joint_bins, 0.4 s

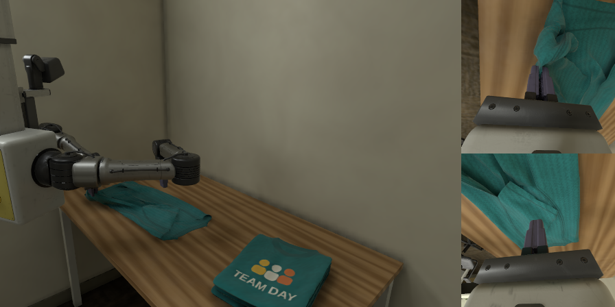R joints 88 64 -90 115 88 -88 -4, 462 -323 132, 0 0 -100, 82 -57 0, 0. L joints 89 10 -104 118 76 -96 0, 373 5 72, 20 26 -95, 93 -35 10, 4. Torso joints 216. Base. Camera -686 -1037 690, 90 31 -29, 33 -94 3

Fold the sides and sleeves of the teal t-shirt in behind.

128 128 128 128 128 128 128 2 127 113 129 117 127 129 117 13 129 128 128 143
